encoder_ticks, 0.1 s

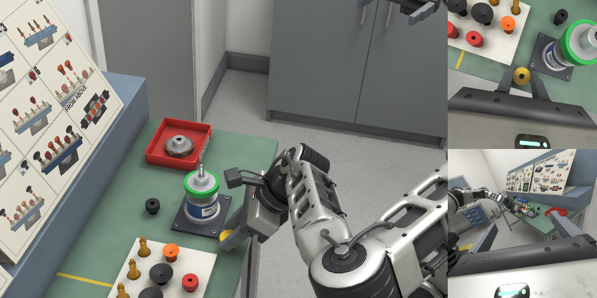R joints 10 37 14 118 -61 79 -45, 378 -181 261, 18 98 -7, 98 -18 -6, 110. L joints 59 75 -84 128 34 -74 -88, 410 338 32, 49 25 -83, 46 -89 0, 35. Torso joints 428. Base. Camera 34 909 807, 43 -63 -65, -82 -57 1
2165,2464,2204,3385,1349,2945,1540,110,2719,2898,1088,3503,2430,1202,1046,35,428,0,0,2048

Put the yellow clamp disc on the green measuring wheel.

2165,2464,2205,3385,1349,2945,1540,110,2770,2929,1131,3541,2512,1174,977,25,428,0,0,2048
